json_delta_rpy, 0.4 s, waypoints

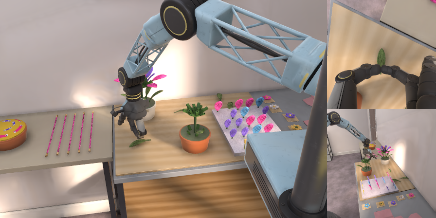R 716 507 63, 0 0 -100, 92 40 0, 0, tips 0 -13 158, 30 116 164, 0 7 160, -30 116 164. Camera -433 467 864, 86 -6 -51, -9 -100 -3

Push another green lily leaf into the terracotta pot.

{"arm": {"position": {"x": -1.0, "y": 4.5, "z": 0.4}, "rotation": {"roll": -11.3, "pitch": -4.3, "yaw": 1.8}, "grip": 0.14, "thumb": {"thumb_x": 0.0, "thumb_y": -15.1, "thumb_z": 0.0}, "index": {"index_x": 0.0, "index_y": 8.2, "index_z": -7.2}, "middle": {"middle_x": 0.0, "middle_y": 17.2, "middle_z": 0.0}, "ring": {"ring_x": 0.0, "ring_y": 8.0, "ring_z": -6.0}}}
